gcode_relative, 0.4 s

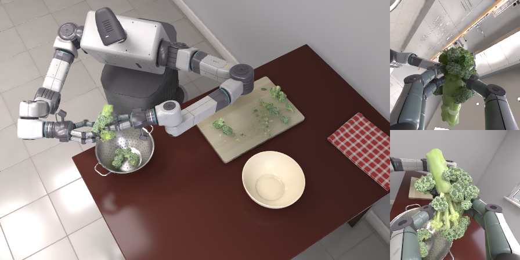R 721 100 320, -26 96 -11, 86 28 43, 42, tips 0 -40 145, 12 17 147, -12 22 146. L 694 132 326, 42 -90 -8, 72 28 63, 21, tips 0 18 144, 12 -21 147, -12 -20 146. Camera 1453 614 1587, -54 -11 -83, -23 97 2

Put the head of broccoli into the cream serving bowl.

T1 G91 G1 X0.0 Y0.0 Z0.0 A0.0 B0.0 C0.0 S41.2
T1 M100 (thumb) 0.0 -35.4 10.0
T1 M100 (index) 0.0 29.6 15.7
T1 M100 (middle) 0.0 26.0 11.0
T2 G91 G1 X0.0 Y0.0 Z0.0 A0.0 B0.0 C0.0 S4.9
